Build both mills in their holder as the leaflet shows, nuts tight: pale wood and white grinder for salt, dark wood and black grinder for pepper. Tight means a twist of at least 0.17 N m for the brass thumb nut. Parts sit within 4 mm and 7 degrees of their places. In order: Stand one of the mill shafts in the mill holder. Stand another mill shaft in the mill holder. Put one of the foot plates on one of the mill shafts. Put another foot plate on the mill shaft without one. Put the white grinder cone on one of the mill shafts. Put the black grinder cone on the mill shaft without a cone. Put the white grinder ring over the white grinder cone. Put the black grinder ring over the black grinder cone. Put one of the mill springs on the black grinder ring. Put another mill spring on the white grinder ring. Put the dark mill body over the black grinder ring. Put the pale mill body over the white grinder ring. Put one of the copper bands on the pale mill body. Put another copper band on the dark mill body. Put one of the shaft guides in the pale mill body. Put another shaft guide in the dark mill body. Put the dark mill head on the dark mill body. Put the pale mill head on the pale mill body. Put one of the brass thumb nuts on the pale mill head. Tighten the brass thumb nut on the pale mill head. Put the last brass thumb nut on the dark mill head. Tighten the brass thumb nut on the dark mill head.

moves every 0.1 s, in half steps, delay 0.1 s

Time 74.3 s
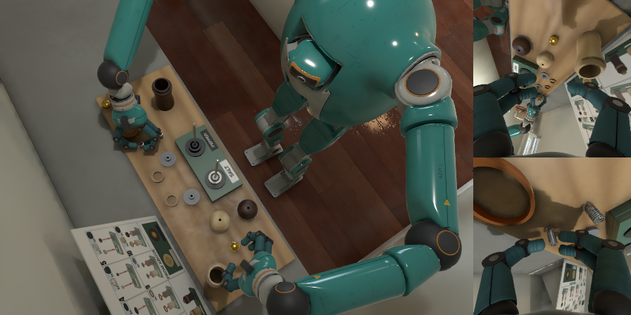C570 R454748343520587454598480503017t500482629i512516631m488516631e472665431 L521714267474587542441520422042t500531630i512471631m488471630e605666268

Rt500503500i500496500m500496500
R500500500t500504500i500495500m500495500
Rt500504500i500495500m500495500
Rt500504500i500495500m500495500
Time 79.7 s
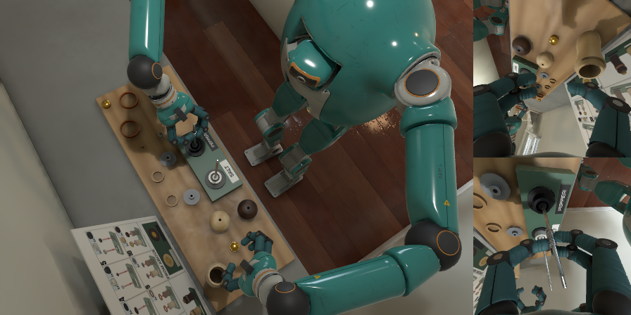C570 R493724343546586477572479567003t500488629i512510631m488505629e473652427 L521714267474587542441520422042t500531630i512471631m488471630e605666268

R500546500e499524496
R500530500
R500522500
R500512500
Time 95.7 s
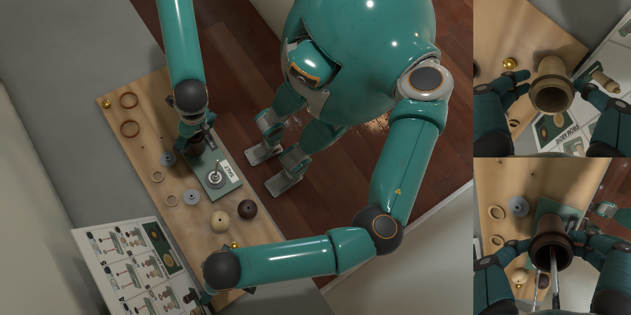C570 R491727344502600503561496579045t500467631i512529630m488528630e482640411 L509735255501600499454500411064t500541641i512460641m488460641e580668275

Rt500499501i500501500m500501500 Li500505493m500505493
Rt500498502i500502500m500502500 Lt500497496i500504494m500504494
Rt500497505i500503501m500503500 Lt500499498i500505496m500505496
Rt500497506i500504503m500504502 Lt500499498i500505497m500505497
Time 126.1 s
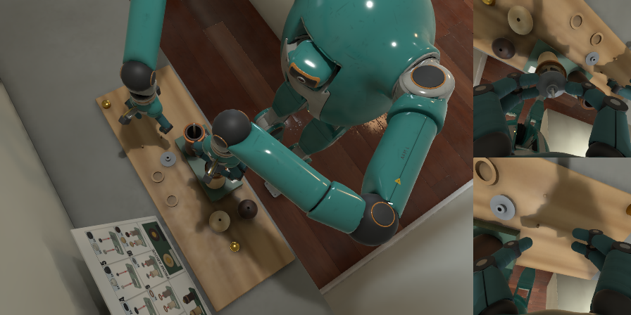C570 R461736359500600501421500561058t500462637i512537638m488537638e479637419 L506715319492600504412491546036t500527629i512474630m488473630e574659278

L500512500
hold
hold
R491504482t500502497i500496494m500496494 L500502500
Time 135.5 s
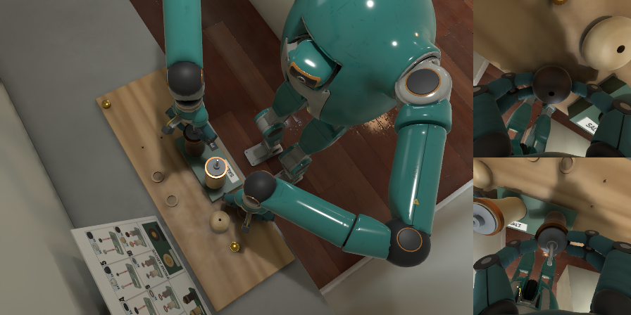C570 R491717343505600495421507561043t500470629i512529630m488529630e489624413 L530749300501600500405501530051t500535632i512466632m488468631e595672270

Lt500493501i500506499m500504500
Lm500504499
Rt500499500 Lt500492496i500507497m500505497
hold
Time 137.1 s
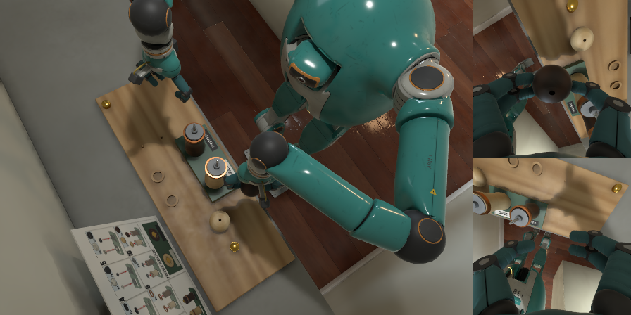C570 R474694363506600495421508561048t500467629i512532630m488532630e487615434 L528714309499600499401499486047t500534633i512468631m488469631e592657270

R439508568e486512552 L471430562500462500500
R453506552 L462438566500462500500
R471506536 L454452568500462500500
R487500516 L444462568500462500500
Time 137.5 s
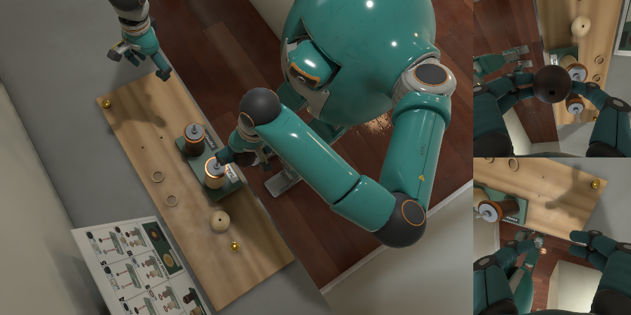C570 R462696376506600495421508561048t500467629i512532630m488532630e483618447 L519699325499600499410498456047t500534633i512468631m488469631e576648278

L436474566500462500500
L427490560501464502500
R499500498 L420504552501464502500
L422516541501466502500
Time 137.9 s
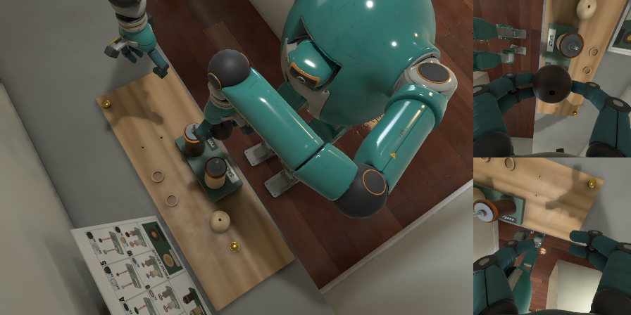C570 R462696377506600496421507561048t500467629i512532630m488532630e483618447 L505696336499600499424498435047t500534633i512468631m488469631e563646288

L431520530499470503500
L452518517498478501500
L469512508498486501500t500493497i500505499m500503500
L485506503
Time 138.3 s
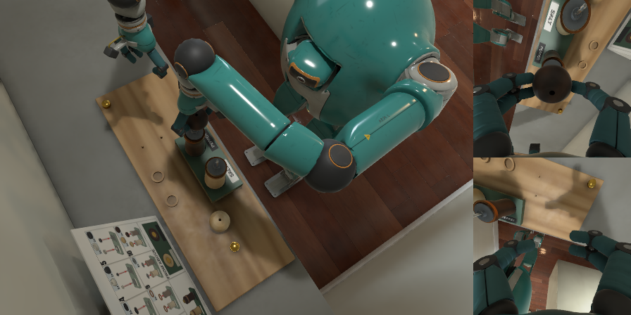C570 R462696377506600496421507561048t500467629i512532630m488532630e483618447 L492699342500600498439498421047t500534633i512468631m488469631e552647299

hold
hold
L501500497501500502500
hold
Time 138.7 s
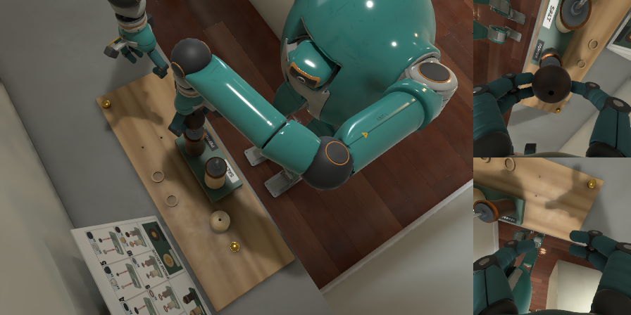C570 R462696377506600496421507561048t500467629i512532630m488532630e483618447 L491700342499600498440497420047t500533632i512467632m488469631e551648300

L500500500
hold
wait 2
L501508502502500496500
L501516502504500495500
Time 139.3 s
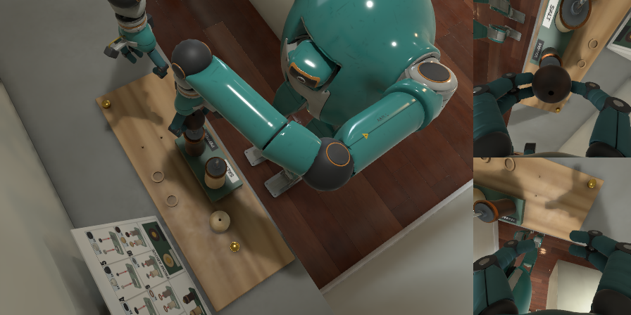C570 R462696377506600496421507561048t500467629i512532630m488532630e483618447 L491700342499600498440498420047t500533632i512467632m488469631e551648300

L500520500505500497500
L500520500
L500522500
L500524500
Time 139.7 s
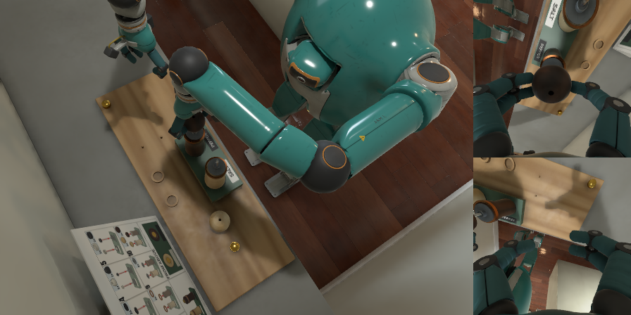C570 R462696377506600496421507561048t500467629i512532630m488532630e483618447 L491705343501600501440501420047t500533632i512467632m488469631e551651299

L500532500
L500540500
L500536500
L500524500
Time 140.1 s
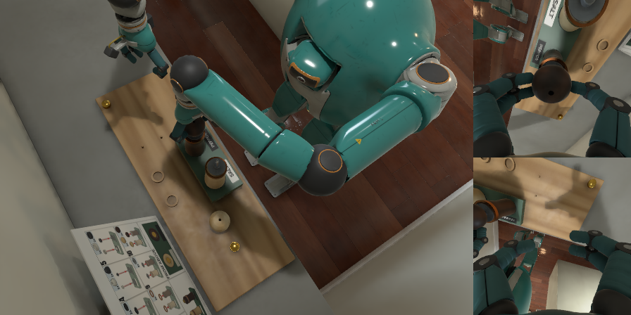C570 R462696377506600496421507561048t500467629i512532630m488532630e483618447 L491711343501600501440501420047t500533632i512467632m488469631e551654299

L500512500
hold
hold
R496506501500494500500t500503500i500496500m500496500 L500500500t500495498i500505499m500503500
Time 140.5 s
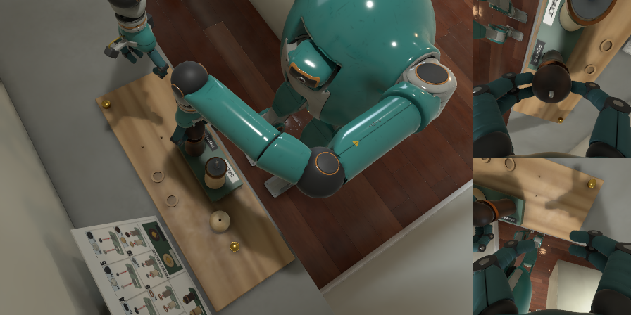C570 R462696377506600496421507561048t500467629i512532630m488532630e483618447 L491714343501600501440501420047t500533632i512467632m488469631e551656299

R491514501500486500500t500507501i500493501m500493501 L500502500t500498500i500502500m500501500
R484522501500476500500t500502500i500499500m500499500 Lt500501501i500499501m500499501
R478526500501468502500t500504500i500498500m500498500 Lt500502503i500498503m500498503
R474530500501464502500t500504500i500495500m500495500 Lt500503504i500497505m500497505
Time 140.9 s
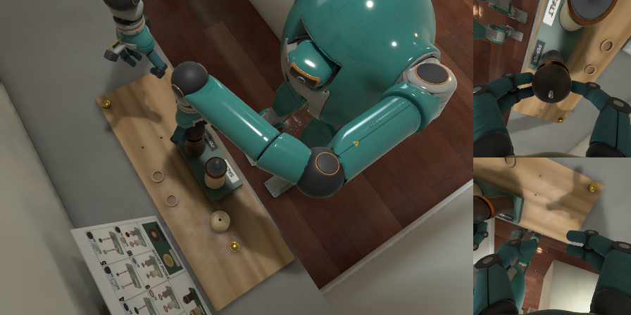C570 R460699377506600496416507553039t500471630i512527631m488527631e482620447 L491715343501600501440501420049t500534632i512467632m488468632e551656298

R474532500501462502500i500495500m500495500 L502498499t500504507i500496507m500496507
R475532502501464502500t500503500i500495500m500495500 L510486493t500505506i500496506m500495506
R477530501501464502500t500503500i500497500e492518488 L521470484t500503503
R477530501499464503500t500498500i500499500m500499500 L531454475
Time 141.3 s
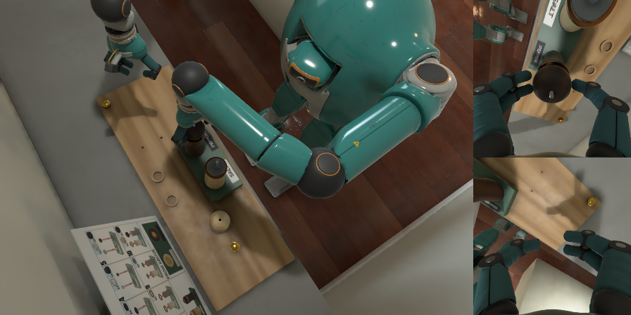C570 R454706377506600499404506528031t500475630i512523631m488523630e479626444 L492714342501600501440501420059t500539639i512462639m488463639e551655298

R477530501499464503500t500501498i500497499m500498499 L538446470
R477532501501464502500t500501499i500499500m500499500 L543442463499504498500
R476530499501464502500i500498500m500499500 L546444453499508498500
R476530499498464501500t500501501i500501501m500500501 L545466433500510500500
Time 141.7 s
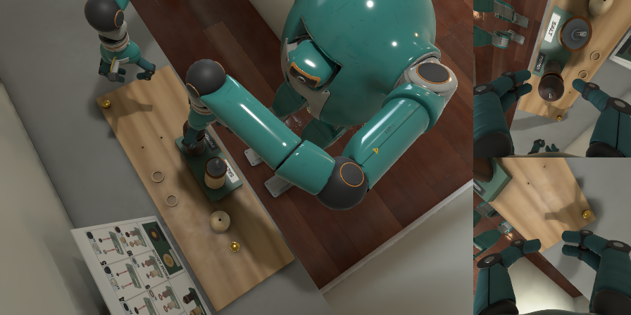C570 R449712378505600501400505500028t500476629i512521630m488521630e477631442 L500702336501600500439501421062t500540640i512461641m488461640e559649291

R477530501498464501500 L541494416500510500500t500501500
R475532502499464503500i500501500 L529524409499512498500
R476530499499464503500e494520487 L518544410500514500500
R474532500499464503500e496520486 L509562415500512500500
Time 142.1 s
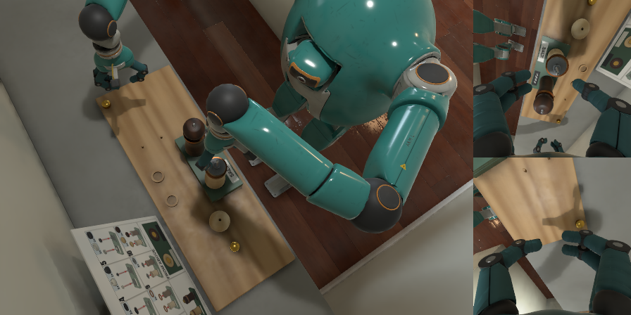C570 R444719378504600502404504473028t500477630i512522631m488521631e474637440 L509700319501600500432500426062t500541640i512461641m488461640e571649281

R475530502499464503500 L505570420498510501500
R475530502498464501500 L502576427498508501500
R477532501500464500500 L502582434
R477532501501464502500 L500586445
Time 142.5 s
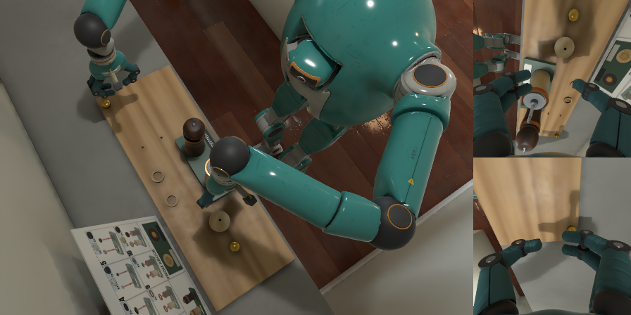C570 R438727378503600502417503445028t500477630i512522631m488521631e473645437 L511717300501600500426500432063t500541640i512461641m488461640e581659275

R477530501499464503500 L498588453
R477532501498464501500 L500574471
R475530502498464501500 L500550488
R475530502498464501500 L501526497
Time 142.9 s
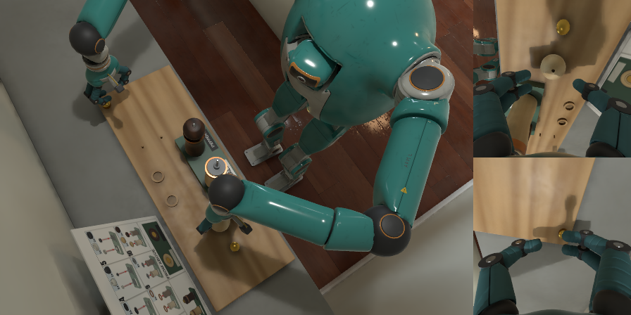C570 R432734378501600502435502424028t500477630i512522631m488521631e472651435 L511734291501600500426500432063t500541640i512461641m488461640e582667274

R477530501498464501500e498524487
R477532501498464501500 Le497492499
R477528501498466501500
R481522500498472501500
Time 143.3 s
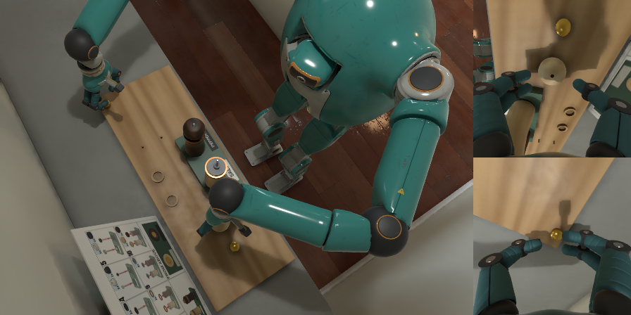C570 R428739378501600501455501411028t500477630i512522631m488521631e471656433 L511736291500600500426500432063t500541640i512461641m488461640e582667274

R486516500498480501500
hold
hold
hold
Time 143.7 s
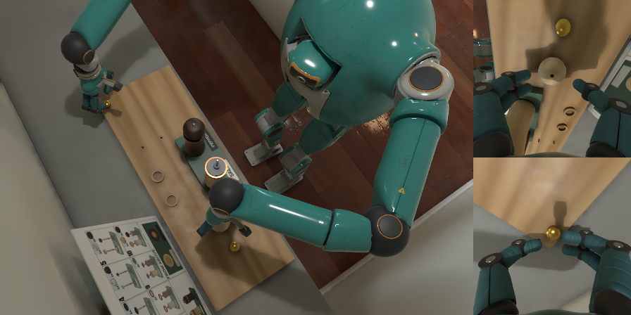C570 R425743379500600500469501405028t500477630i512522631m488521631e471660431 L511736291500600500426500432063t500541640i512461641m488461640e582666274

hold
hold
L497516499t500497498
R500500500 L497534499t500496499i500503500m500503500
L500548500t500499498i500502497m500502497
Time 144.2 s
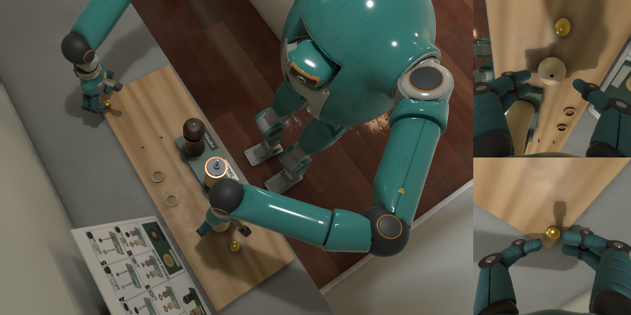C570 R425743378500600500469500405028t500477630i512522631m488521631e471660431 L511737291500600500426500432062t500540639i512461641m488461640e582667274

L502550499t500499501i500501500m500501500
L502540499t500496500i500503500m500503500
L500526500t500500498i500500498m500500498
L500514500t500499500i500501499m500501499
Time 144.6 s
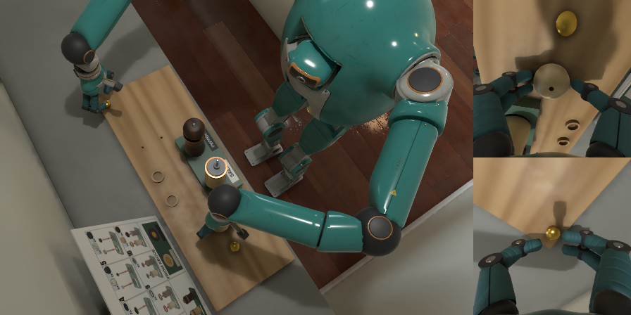C570 R425743378500600500469500405028t500477630i512522631m488521631e471660431 L511747291501600500426500432057t500537639i512463640m488463640e581672275

Lt500497500i500503499m500503499
L500500500t500501499i500499499m500499499
Lt500500499i500500499m500500499
Lt500502498i500501495m500501495
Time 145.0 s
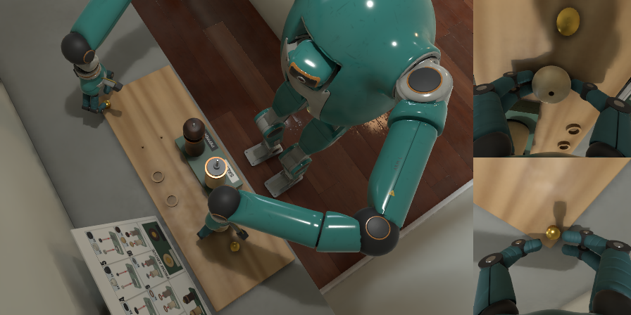C570 R425743378500600500469500405028t500477630i512522631m488521631e471660431 L511749291500600500426500432052t500535638i512465638m488465638e581673275

Lt500497493i500503493m500503493
Lt500497493i500503494m500503494
Li500504497m500504497
Lt500500503i500501501m500500501
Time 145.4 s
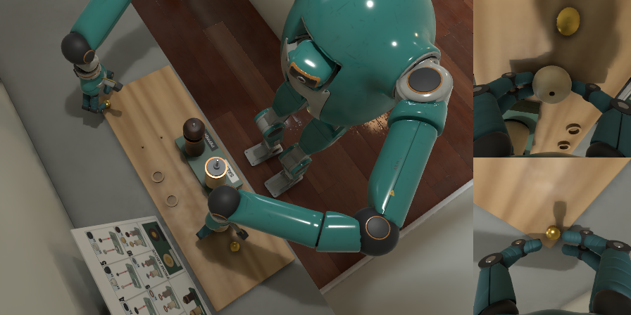C570 R425743378500600500469500405028t500477630i512522631m488521631e471660431 L511749291500600500426500432050t500534631i512467632m488467631e581673275

Lt500498504i500503501m500502501
Lt500494502i500504500m500504500
Lt500493500i500505499m500505499
Lt500492497i500506497m500506497
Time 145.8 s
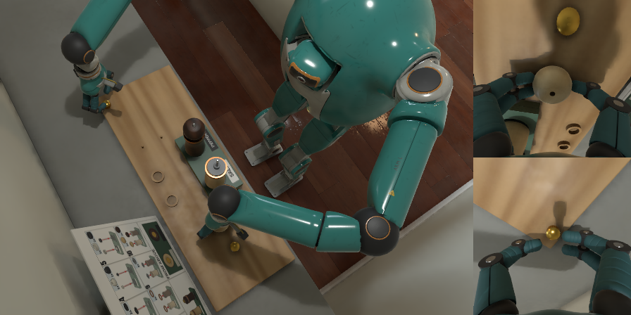C570 R425743378500600500469500405028t500477630i512522631m488521631e471660431 L511749291500600500426500432049t500535635i512468633m488468632e581673275

Lt500493496
hold
hold
L500490500m500504498
